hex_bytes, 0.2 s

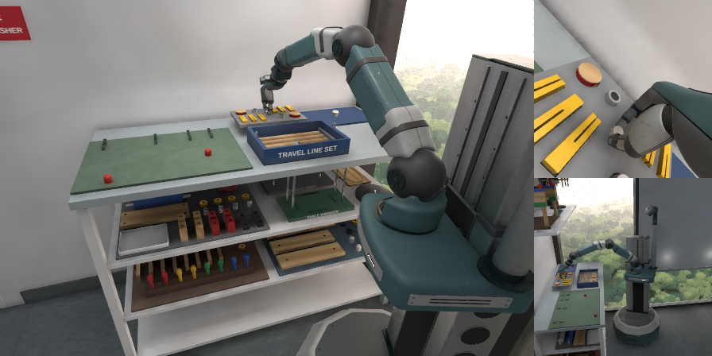R 5 393 1251, 0 100 0, -41 0 91, 3, tips 15 34 124, 16 61 125, 7 44 64. Base. Camera 460, 0 49 87, 100 -1 0

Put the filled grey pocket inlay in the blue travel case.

8037F5665800800800FFF80080080080080080080180D7EC800800800
